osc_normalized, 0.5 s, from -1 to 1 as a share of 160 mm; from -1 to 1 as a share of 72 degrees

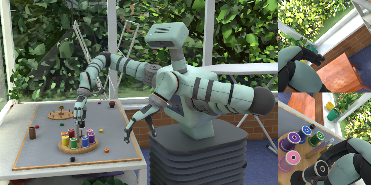R 525 -158 111, 0 1 -100, 71 70 0, 22, tips 13 21 104, 21 56 106, 5 55 105. L 452 359 212, 0 0 -100, -100 0 0, 81, tips 13 10 103, 18 -89 104, 3 -90 105. Base. Camera 871 1299 634, -39 -89 -25, -92 40 0

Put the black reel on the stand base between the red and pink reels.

[0.013, -0.005, -0.101, 0.017, -0.001, 0.003, 0.84, 0.000, 0.000, 0.000, 0.000, 0.000, 0.000, 0.000, 0.000, 0.000, 0.000, 0.000, 0.000, 0.000, 0.000, 0.000, -1.00, 0.000, 0.000, 0.000, 0.000, 0.000, 0.000, 0.000, 0.000, 0.000, 0.000, 0.000, 0.000]
